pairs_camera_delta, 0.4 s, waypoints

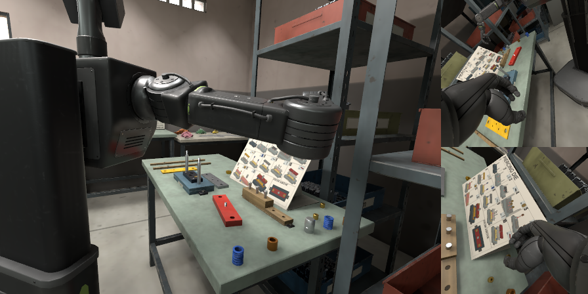R 289 28 745, -5 98 18, 37 -15 92, 25, tips 13 21 104, 20 58 105, 5 59 105, -8 33 56, -18 33 50. L -467 -51 996, -2 98 20, -93 -9 36, 28, tips 13 -19 104, 21 -59 106, 5 -60 106, -8 -34 56, -18 -33 50. Base. Camera 372, 4 -98 -18

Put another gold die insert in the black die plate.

R: position x=+107 y=+68 z=+34 rotation rx=-0.7 ry=+7.6 rz=+1.0 grip=+3 thumb thumb_x=+0 thumb_y=-2 thumb_z=+0 index index_x=+0 index_y=+1 index_z=+0 middle middle_x=+0 middle_y=+1 middle_z=+0 ring ring_x=+0 ring_y=+0 ring_z=+0 little little_x=+1 little_y=+0 little_z=+0 | L: position x=+0 y=+0 z=+0 grip=+1 thumb thumb_x=+0 thumb_y=+0 thumb_z=+0 index index_x=+0 index_y=+0 index_z=+0 middle middle_x=+0 middle_y=+0 middle_z=+0 ring ring_x=+0 ring_y=-1 ring_z=-1 little little_x=+1 little_y=+0 little_z=-1 | base forward=+0 left=+0 turn_left=+0.0
